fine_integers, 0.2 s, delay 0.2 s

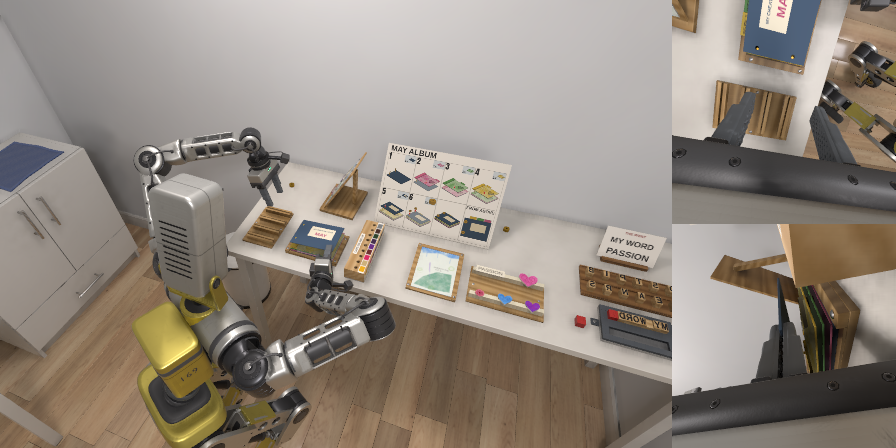R 488 46 61, 76 65 -3, 1 -7 -100, 2. L 419 235 217, 11 -21 -97, -88 -48 0, 60. Base. Camera -74 -665 1079, 46 54 -70, 75 -66 -2
48771,4583,6094,-15195,6485,-7083,180,41937,23494,21722,25788,-15338,3147,6025,0,0,0

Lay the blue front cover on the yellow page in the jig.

48786,4649,5755,-15347,6373,-7225,0,41935,23496,21709,25780,-15318,3153,6025,0,-1,-4
